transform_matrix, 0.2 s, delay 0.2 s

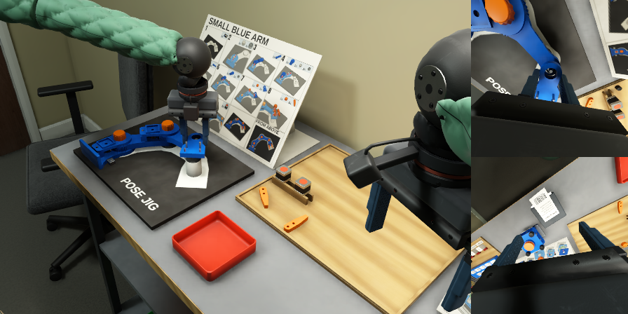R 526 -331 299, 0 0 -100, 32 95 0, 110. L 696 275 87, 0 0 -100, 68 -74 0, 38. Base. Camera 160 -435 663, 56 59 -58, 73 -68 1
right matrix: -0.949 0.316 -0.001 0.526 0.316 0.949 -0.002 -0.331 0.000 -0.002 -1.000 0.299; gripper: 0.110
left matrix: 0.736 0.677 0.000 0.696 0.677 -0.736 0.001 0.275 0.001 -0.001 -1.000 0.087; gripper: 0.038
base: 0.000 0.000 0.000

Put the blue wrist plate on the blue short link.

left matrix: 0.744 0.668 -0.007 0.697 0.668 -0.744 -0.004 0.276 -0.008 -0.001 -1.000 0.080; gripper: 0.029
